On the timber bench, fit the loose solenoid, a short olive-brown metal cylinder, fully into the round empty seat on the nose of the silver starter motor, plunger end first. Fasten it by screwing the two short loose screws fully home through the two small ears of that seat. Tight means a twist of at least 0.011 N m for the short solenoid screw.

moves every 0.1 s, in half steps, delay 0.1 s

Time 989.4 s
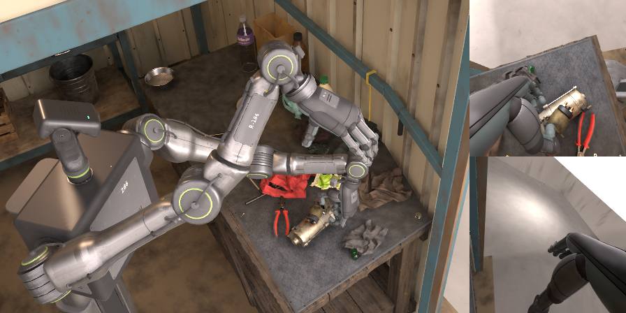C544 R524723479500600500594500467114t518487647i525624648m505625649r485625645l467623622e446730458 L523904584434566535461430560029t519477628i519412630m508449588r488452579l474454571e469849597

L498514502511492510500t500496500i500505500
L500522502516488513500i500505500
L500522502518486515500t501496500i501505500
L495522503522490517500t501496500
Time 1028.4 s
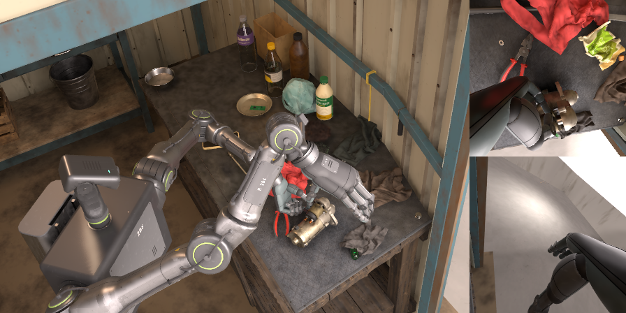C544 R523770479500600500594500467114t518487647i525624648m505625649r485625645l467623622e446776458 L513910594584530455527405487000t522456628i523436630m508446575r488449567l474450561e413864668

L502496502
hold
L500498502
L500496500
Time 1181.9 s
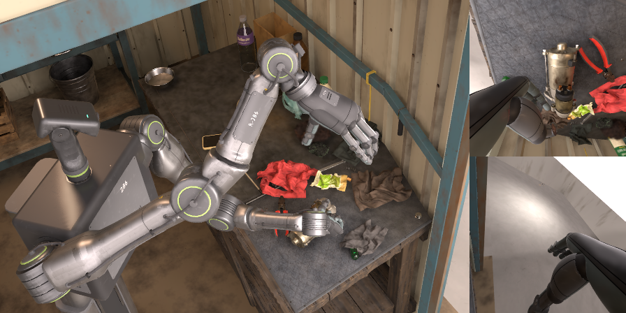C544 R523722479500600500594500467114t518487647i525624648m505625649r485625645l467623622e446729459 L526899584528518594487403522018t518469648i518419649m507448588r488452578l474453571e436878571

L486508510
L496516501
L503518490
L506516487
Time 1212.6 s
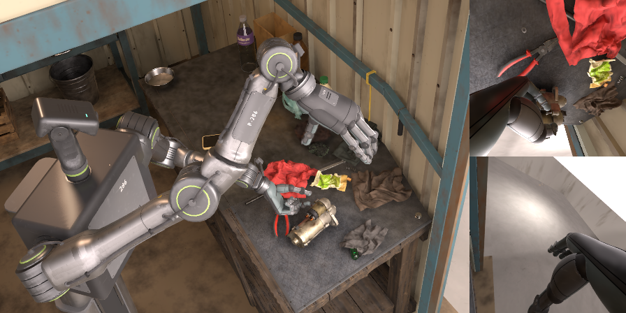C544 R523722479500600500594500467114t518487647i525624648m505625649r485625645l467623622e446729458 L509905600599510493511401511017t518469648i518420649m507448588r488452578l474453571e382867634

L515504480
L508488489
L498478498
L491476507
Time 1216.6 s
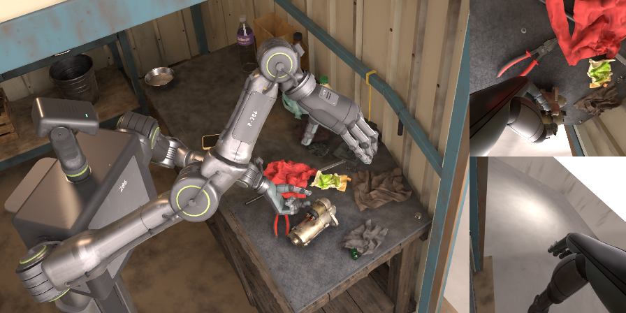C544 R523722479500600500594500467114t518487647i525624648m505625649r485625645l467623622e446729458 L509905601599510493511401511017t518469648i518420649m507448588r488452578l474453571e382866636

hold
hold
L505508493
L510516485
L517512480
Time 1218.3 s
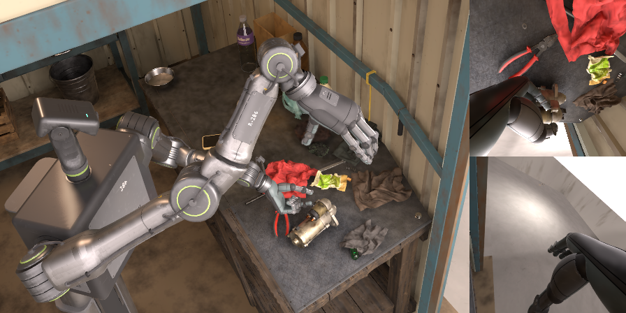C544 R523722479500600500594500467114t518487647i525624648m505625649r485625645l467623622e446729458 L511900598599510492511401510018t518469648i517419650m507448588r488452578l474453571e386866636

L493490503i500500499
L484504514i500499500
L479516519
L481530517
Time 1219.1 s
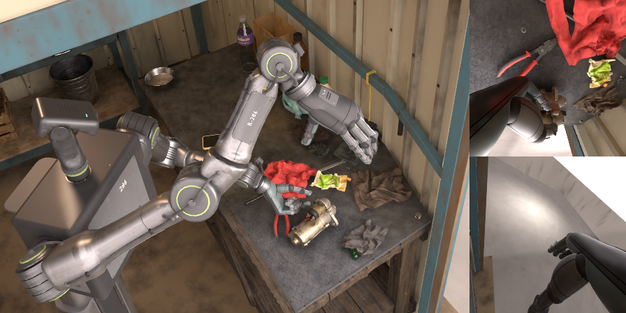C544 R523722479500600500594500467114t518487647i525624648m505625649r485625645l467623622e446729458 L509905600599510493511401511018t518469648i518420649m507448588r488452578l474453571e382867634

L515502480
L506488489
L498478498
L491476507
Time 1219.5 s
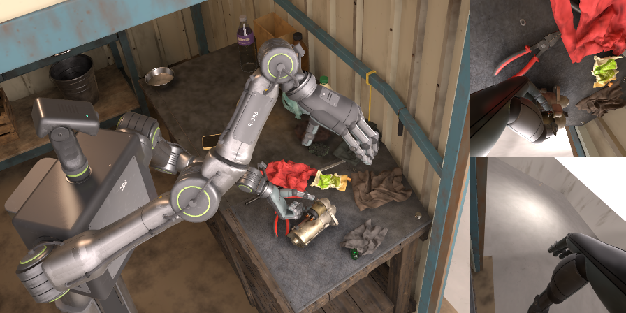C544 R524722479500600500594500467114t518487647i525624648m505625649r485625645l467623622e446729458 L512906598599510493511401511018t518469648i518420649m507448588r488452578l474453571e384869632

L488478510
L491478509
L493478503
L498478498
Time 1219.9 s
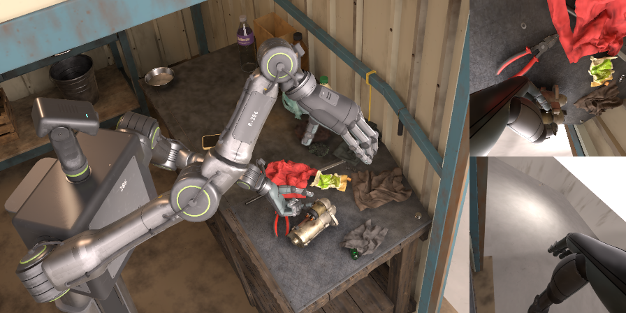C544 R523722479500600500594500467114t518487647i525624648m505625649r485625645l467623622e446729458 L510903599599510493511401511019t518469648i518418649m507448588r488452578l474453571e384866636

L503476492
L508474487i500506499
L510474485i500509499
L505480491i500509499
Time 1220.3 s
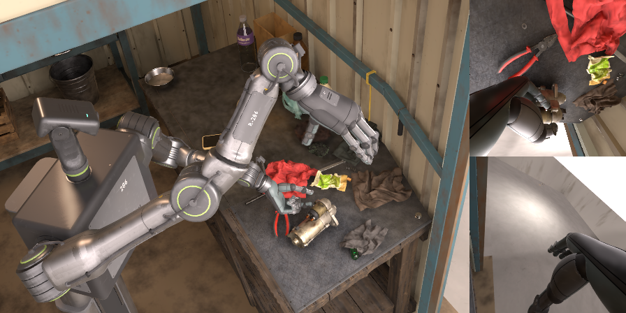C544 R524722479500600500594500467114t518487647i525624648m505625649r485625645l467623622e446729458 L511900598599510492511401510019t518469648i518417649m507448588r488452578l474453571e386866636

L495492503i500501500
L484504514
L479518519i500498500
L479530515
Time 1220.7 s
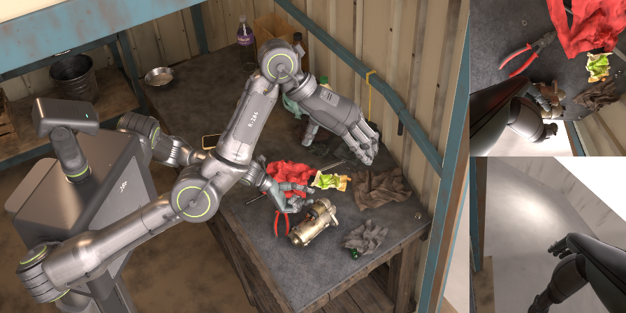C544 R524722479500600500594500467114t518487647i525624648m505625649r485625645l467623622e446729458 L511899599599510493511401511017t518469648i518421649m507448588r488452578l474453571e384865638

L487538508
L499538496
L508534487
L515518482
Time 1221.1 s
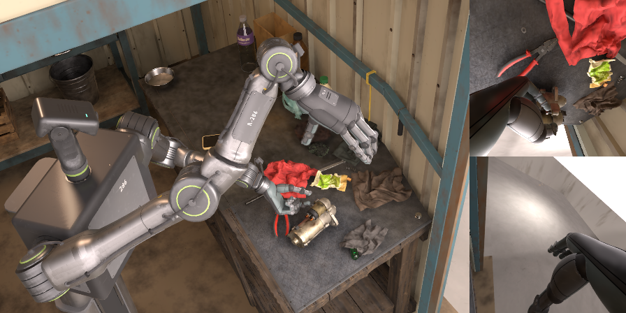C544 R523722479500600500594500467114t518487647i525624648m505625649r485625645l467623622e446729458 L509905600599510493511401511017t518469648i518420649m507448588r488452578l474453571e382867634

L515504480
L508488489
L498478498
L491476507
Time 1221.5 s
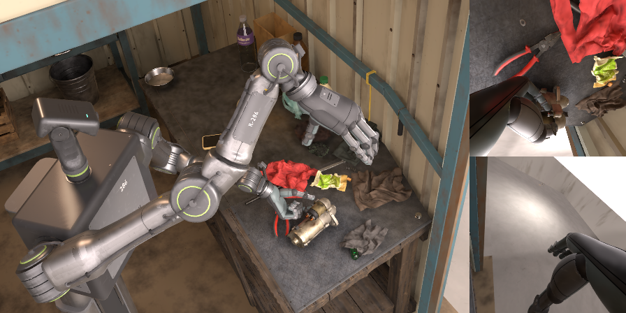C544 R524722479500600500594500467114t518487647i525624648m505625649r485625645l467623622e446729458 L512906598599510493511401511017t518469648i518420649m507448588r488452578l474453571e384869632

L486478510
L491478509
L493478503
L501478496
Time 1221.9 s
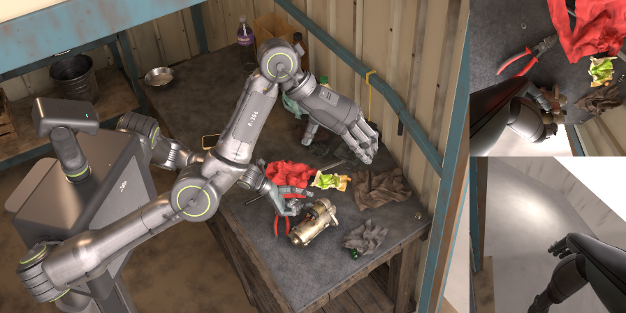C544 R523722479500600500594500467114t518487647i525624648m505625649r485625645l467623622e446729458 L510903599599510493511401511018t518469648i518418649m507448588r488452578l474453571e384866636

L505476491
L510474487i500504499
L512476486i500506499
L507480493
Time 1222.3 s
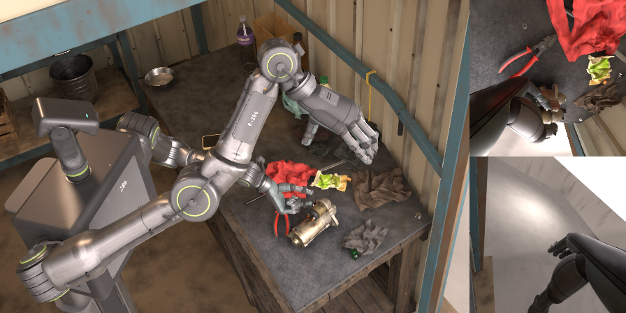C544 R523722479500600500594500467114t518487647i525624648m505625649r485625645l467623622e446729458 L511900598599511493511401510019t518469648i518417649m507448588r488452578l474453571e386866636

L495490503i500502500
L484504514i500499500
L477518519
L479530515
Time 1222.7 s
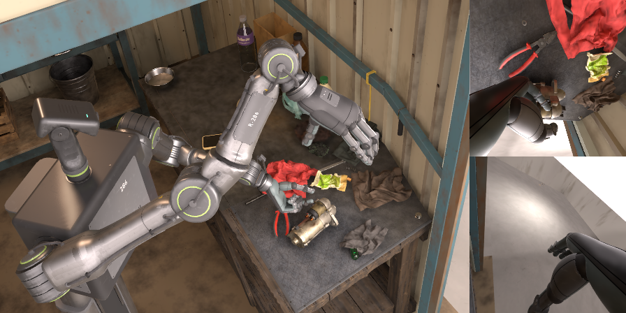C544 R524722479500600500594500467114t518487647i525624648m505625649r485625645l467623622e446729458 L511899599599510493511401511017t518469648i518420649m507448588r488452578l474453571e385865638

L487538508
L499538496
L508534487
L515518480
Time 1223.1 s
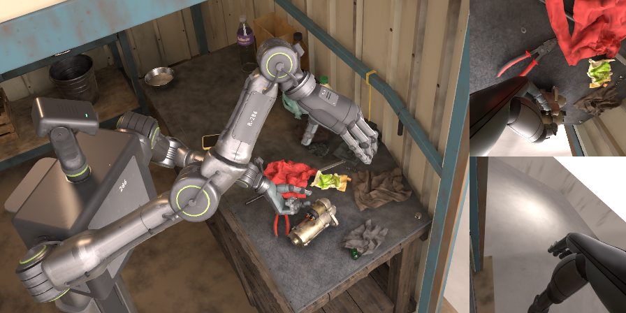C544 R523722479500600500594500467114t518487647i525624648m505625649r485625645l467623622e446729458 L509905600599510493511401511018t518469648i518420649m507448588r488452578l474453571e382867634

L515504480
L508488489
L498478498
L491476507
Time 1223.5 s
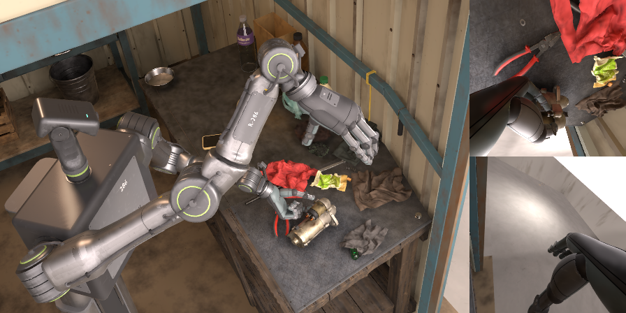C544 R524722479500600500594500467114t518487647i525624648m505625649r485625645l467623622e446729458 L512906598599510493511401511018t518469648i518420649m507448588r488452578l474453571e384869632

L488478510
L491480509
L493478503
L499476496
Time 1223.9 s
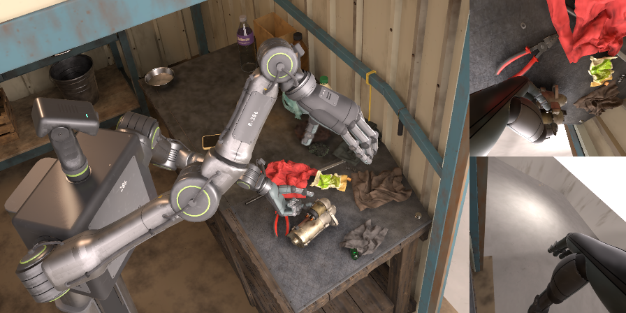C544 R523722479500600500594500467114t518487647i525624648m505625649r485625645l467623622e446729458 L510903599599510493511401511018t518469648i518418649m507448588r488452578l474453571e384866636

L505474491i499503500
L510474487
L510476485i499506499
L503484494i500503500
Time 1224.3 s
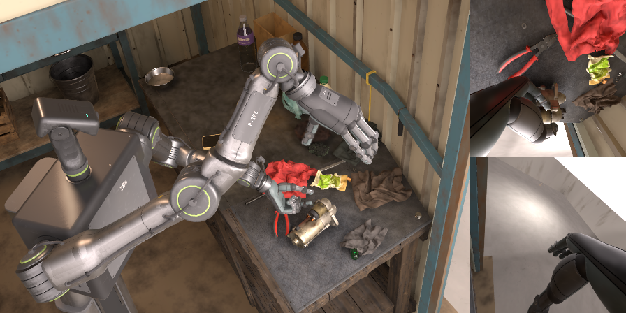C544 R523722479500600500594500467114t518487647i525624648m505625649r485625645l467623622e446729458 L511900598599510492511401510018t518469648i518419649m507448588r488452578l474453571e386866636

L493492503i501500500
L484504514i500499500
L479518519
L481530515
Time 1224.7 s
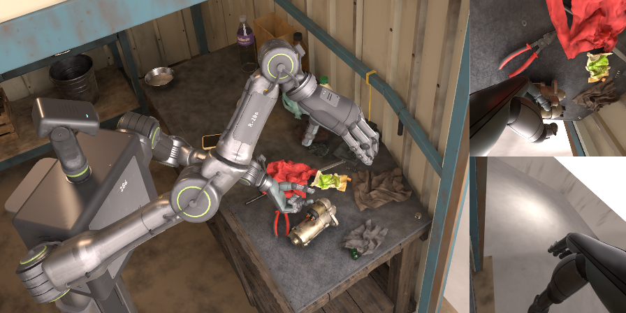C544 R524722479500600500594500467114t518487647i525624648m505625649r485625645l467623622e446729458 L511899599599510493511401511018t518469648i518420649m507448588r488452578l474453571e385865638

L486536510
L493528503
hold
hold
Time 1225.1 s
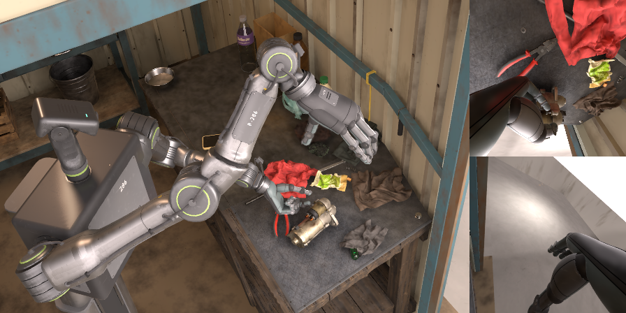C544 R523722479500600500594500467114t518487647i525624648m505625649r485625645l467623622e446729458 L509905601599510493511401511018t518469648i518419649m507448588r488452578l474453571e382866636

hold
hold
L502508490
L509514483
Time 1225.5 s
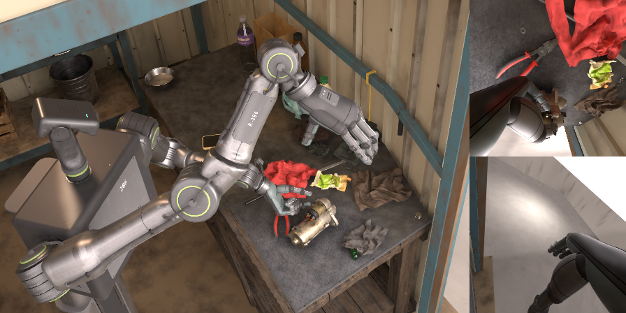C544 R523722479500600500594500467114t518487647i525624648m505625649r485625645l467623622e446729458 L509905601599510493511401511018t518469648i518419649m507448588r488452578l474453571e382866636

L514512478
L515500480
L508488489
L500478498
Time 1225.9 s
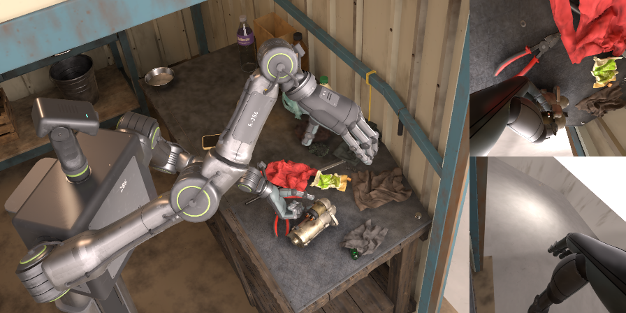C544 R524722479500600500594500467114t518487647i525624648m505625649r485625645l467623622e446729458 L511906598599510493511401511018t518469648i518419649m507448588r488452578l474453571e384869632

L491476505
L488478510
L489480508
L493480503i500502500
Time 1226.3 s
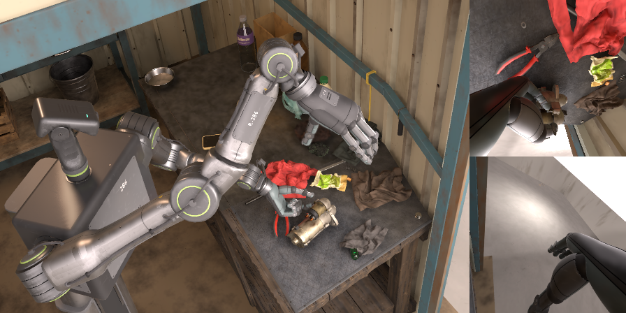C544 R523722479500600500594500467114t518487647i525624648m505625649r485625645l467623622e446729458 L510903599599510493511401511018t518469648i518418649m507448588r488452578l474453571e384867635

L501478496i500502500
L505476491i500504499
L510474487i500506499
L510476487i501509498
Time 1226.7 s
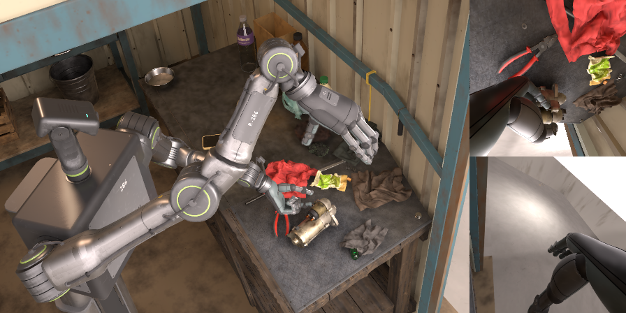C544 R524722479500600500594500467114t518487647i525624648m505625649r485625645l467623622e446729458 L511901599599511493511401510020t518469648i518414650m507448588r488452578l474453571e385866636

L503480492i501509498
L493490503i500501500
L484504514i499498501
L479516519
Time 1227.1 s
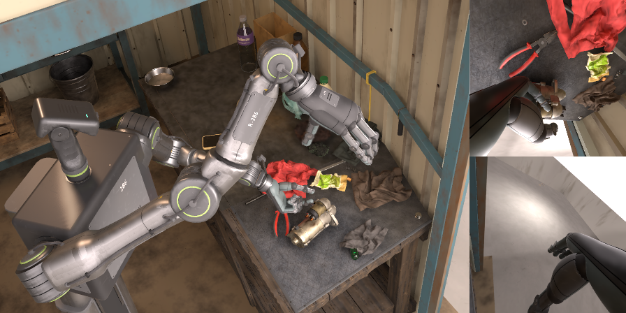C544 R524722478500600500594500467114t518487647i525624648m505625649r485625645l467623622e446729458 L511899598599510493511401511017t518469648i518420649m507448588r488452578l474453571e385865637

L481530515
L487538508
L499540496
L508534487
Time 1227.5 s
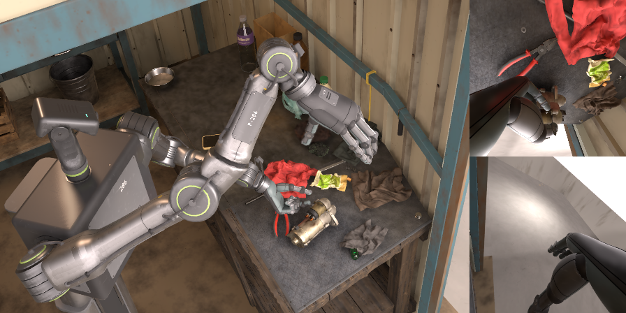C544 R523722479500600500594500467114t518487647i525624648m505625649r485625645l467623622e446729458 L509905600599510493511401511018t518469648i518419649m507448588r488452578l474453571e382866636

L515518480
L515502480
L508486489
L498478498
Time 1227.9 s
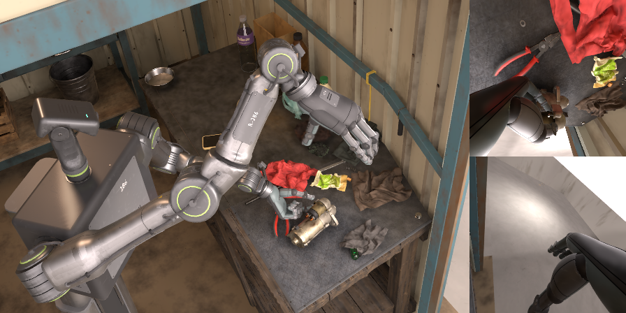C544 R524722479500600500594500467114t518487647i525624648m505625649r485625645l467623622e446729458 L512907598599510493511401511018t518469648i518419649m507448588r488452578l474453571e384869632

L491476507
L488480510
L491480509
L493478503
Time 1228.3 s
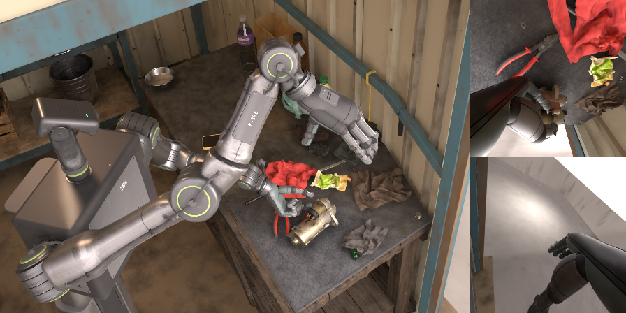C544 R523722479500600500594500467114t518487647i525624648m505625649r485625645l467623622e446729458 L510903599599510493511401511018t518469648i518418650m507448588r488452578l474453571e384867635

L499476496i500502499
L505476491
L510474485i501506498
L510476485i501509498
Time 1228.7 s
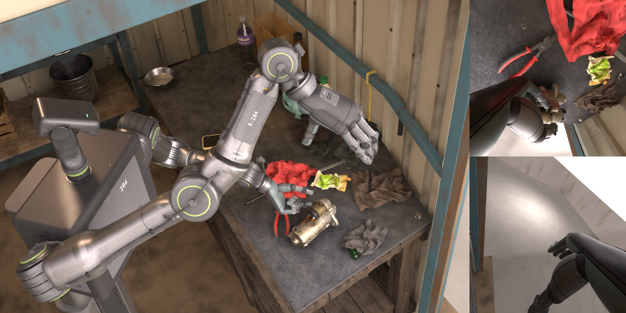C544 R524722479500600500594500467114t518487647i525624648m505625649r485625645l467623622e446729458 L511901599599511493511401510020t518469648i518415649m507448588r488452578l474453571e385866636

L503480492i501508499
L493490505i500501500
L484504514i499498501
L479518519
